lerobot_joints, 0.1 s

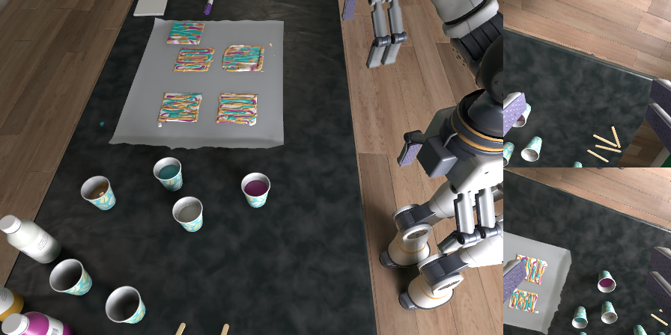R joints 170 35 80 84 -47 -114 54, 362 -183 1075, 0 0 -100, 0 100 0, 120. L joints 161 26 83 83 -51 -107 61, 391 111 1031, 0 0 -100, 0 100 0, 120. Torso joints 351. Camera 662 281 1466, -11 -55 -83, -97 25 -4
{"right_j1.pos": 169.6, "right_j2.pos": 34.8, "right_j3.pos": 79.6, "right_j4.pos": 83.7, "right_j5.pos": -47.3, "right_j6.pos": -114.4, "right_j7.pos": 54.4, "right_grip.pos": 100, "left_j1.pos": 160.6, "left_j2.pos": 25.6, "left_j3.pos": 83.4, "left_j4.pos": 83.1, "left_j5.pos": -51.1, "left_j6.pos": -107.0, "left_j7.pos": 61.1, "left_grip.pos": 100, "t1.pos": 351.3}

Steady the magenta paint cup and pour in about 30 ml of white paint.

{"right_j1.pos": 169.6, "right_j2.pos": 34.8, "right_j3.pos": 79.6, "right_j4.pos": 83.7, "right_j5.pos": -47.3, "right_j6.pos": -114.4, "right_j7.pos": 54.4, "right_grip.pos": 100, "left_j1.pos": 160.6, "left_j2.pos": 25.6, "left_j3.pos": 83.4, "left_j4.pos": 83.1, "left_j5.pos": -51.1, "left_j6.pos": -107.0, "left_j7.pos": 61.1, "left_grip.pos": 100, "t1.pos": 351.3}
